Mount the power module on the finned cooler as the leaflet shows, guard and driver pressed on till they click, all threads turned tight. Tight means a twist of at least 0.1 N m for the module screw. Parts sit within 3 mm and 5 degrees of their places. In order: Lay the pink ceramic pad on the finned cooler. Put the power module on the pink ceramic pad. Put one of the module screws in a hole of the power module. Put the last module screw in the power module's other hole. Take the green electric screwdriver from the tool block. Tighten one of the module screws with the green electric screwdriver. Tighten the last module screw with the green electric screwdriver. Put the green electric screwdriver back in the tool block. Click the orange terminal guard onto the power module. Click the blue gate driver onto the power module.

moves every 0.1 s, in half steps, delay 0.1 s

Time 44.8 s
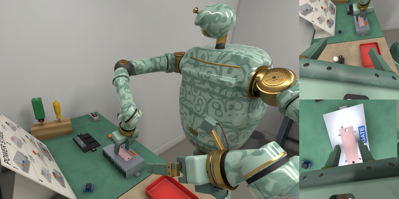C522 R476626409479595522573500569046e473544461 L518578332440554560580534550110e621561309

R461462565
R448472580
R443482589502500502514
R444488591
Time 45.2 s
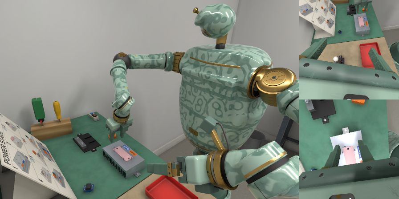C522 R466620425479595522573500568057e469538478 L518578332440554560580534550110e621561309

R444492591
R444494591
R442496591e507484582
R442498591502500502500
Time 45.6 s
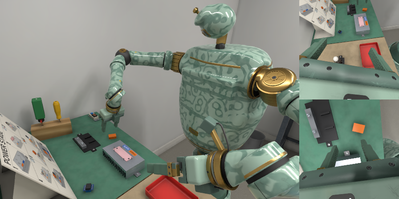C522 R453619444479595523573500568060e469535497 L518578332440554560580534550110e621561309

R442498591
R444498593502500502500
R444498593
R444500591
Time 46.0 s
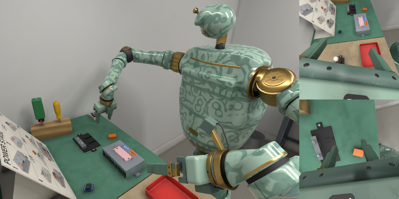C522 R441618464478595523573500569060e473535513 L518578332440554560580534550110e621561309

R443502589502500502500
R444504591
R444504591e521502542
R444506591
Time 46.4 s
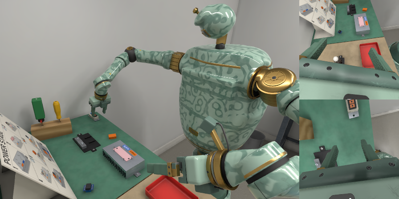C522 R429620483478594524573500569060e478536524 L518578332440554560580534550110e621561309

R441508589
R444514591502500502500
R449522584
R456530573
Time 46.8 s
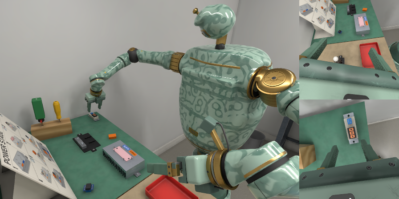C522 R417623502478594525573499569060e480539529 L518578332440554559580534550110e621561309

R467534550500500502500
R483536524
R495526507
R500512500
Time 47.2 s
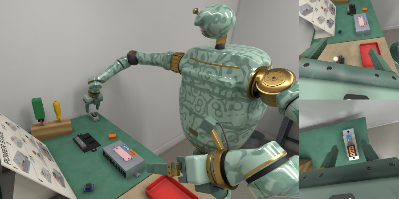C522 R412630509477594525573500569060e480542527 L518578332440554559580534550110e621561309

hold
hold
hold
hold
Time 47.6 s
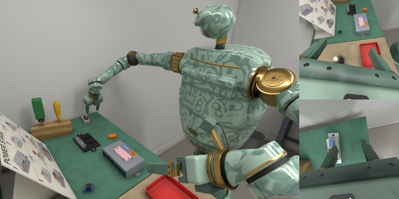C522 R412630509477594525573500569060e480543527 L518578332440554560580534550110e621561309

hold
hold
R491494491500486500530
R480488480500470500500
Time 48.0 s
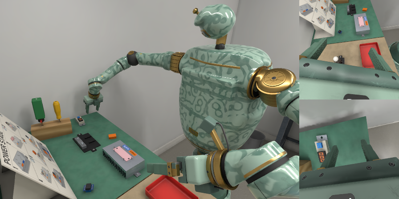C522 R412630509476594524570500571060e479542527 L518578332440554560580534550110e621561309

R473486475500452500500
R473486473500436502500
R475486473500430502500
R475486473500428500500
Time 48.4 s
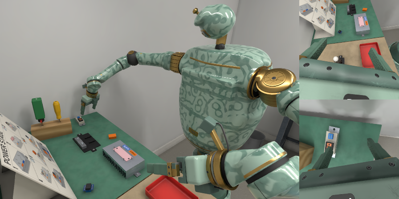C522 R406627503468594512534500594090e480542528 L518578332440554560580534550110e621561309

R475488473500428500500
R475490473498426500500
R475492471498426500500
R477496472500428500500
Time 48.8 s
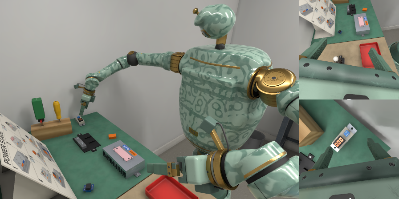C522 R400625497467594493481500598090e479544526 L518578332440554560580534550110e621561309

R479506474500430502500
R483518478500434502500
R490528485500456500500
R497530494500480500500
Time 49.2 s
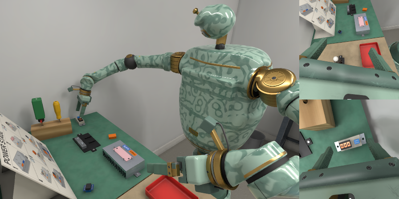C522 R396628492473594480441500581090e476549520 L518578332440554559580534550110e621561309

R500518500
R500504500500498502500
R502500500
hold
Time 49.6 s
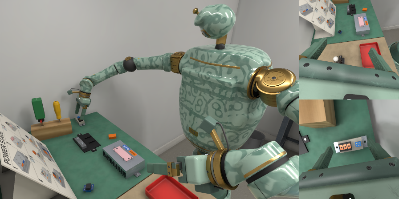C522 R396631492473594479438500579090e476550519 L518578332440554559580534550110e621561309

hold
R500508502
R500518502
R500528502
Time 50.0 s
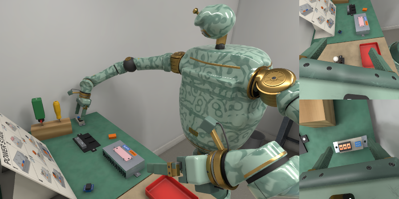C522 R396633492473594479438500579090e476552518 L518578332440554559580534550110e621561309

R500532502
R500528500
R502520500
R502510500
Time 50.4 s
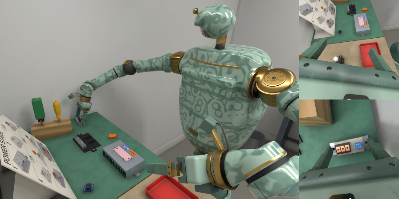C522 R396639492473594479438500579090e475556515 L518578332440554559580534550110e621561309

hold
hold
R500498500500500500473
hold
hold
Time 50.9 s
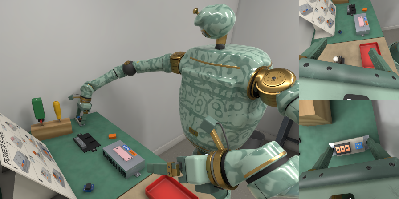C522 R396639492473594479438500579071e475556515 L518578332440554560580534550110e621561309

hold
R500496502
R500482502
R504462498500500500504
R516442484
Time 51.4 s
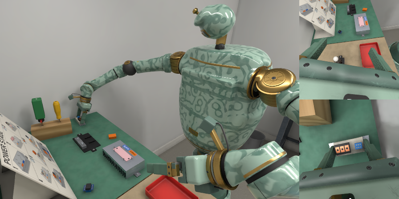C522 R396637492473594479438500579070e476553517 L518578332440554560580534550110e621561309

R532432466
R551436448
R563448433500498500500
R570462426e513468525
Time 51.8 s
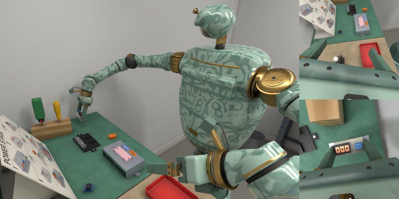C522 R404624484473594479438499579070e479544526 L518578332440554560580534550110e621561309

R574472423498496498500e505474511
R574478421
R576480419
R576482419500496500500
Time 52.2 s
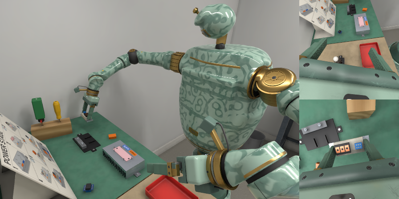C522 R419619467473594478437500578070e480539528 L518578332440554560580534550110e621561309

R576486421
R576488421
R576490421500496498500
R576490421e479490460
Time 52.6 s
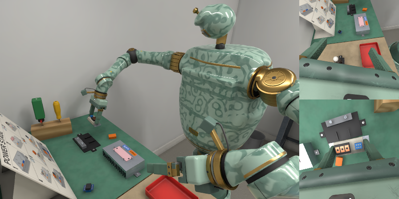C522 R436616450473594478436500576070e477538523 L518578333440554560580534550110e621561309

R576492421e476490448
R576492421498498500500e478492446
R576496421500496500500e477498438
R576498421500496500500e478502426
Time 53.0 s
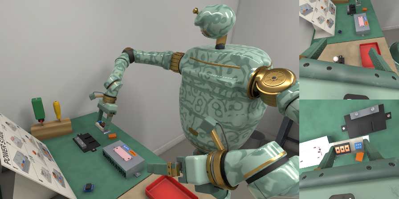C522 R451615433474594477434500575070e472537511 L518578332440554559580534550110e621561309

R574500421e479502422
R574502421498496500500e483500419
R574508423
R569518432
